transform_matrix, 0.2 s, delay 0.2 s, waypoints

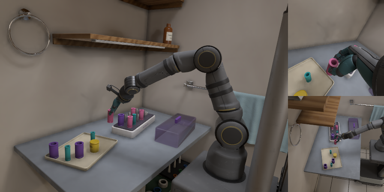R 585 87 167, 39 30 -87, 61 -80 0, 23, tips 12 21 104, 18 56 105, 4 56 105. Base. Camera -79 692 466, 60 -77 -23, -78 -62 6
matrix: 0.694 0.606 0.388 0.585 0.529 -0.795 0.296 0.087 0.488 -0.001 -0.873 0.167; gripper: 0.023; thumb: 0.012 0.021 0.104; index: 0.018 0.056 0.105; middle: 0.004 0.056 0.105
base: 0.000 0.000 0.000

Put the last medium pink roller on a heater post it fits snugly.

matrix: 0.729 0.549 0.409 0.609 0.479 -0.836 0.267 0.020 0.488 0.001 -0.873 0.178; gripper: 0.008; thumb: 0.013 0.031 0.102; index: 0.018 0.050 0.103; middle: 0.003 0.054 0.105
